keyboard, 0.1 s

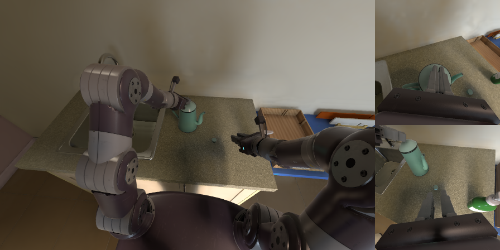R 210 522 344, -28 67 69, 93 0 38, 21. L 0 509 562, 52 59 62, 76 0 -65, 3. Base. Camera 710, 0 78 62, 100 0 0

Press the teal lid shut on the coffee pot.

R> s1 L> f5 s1 x3
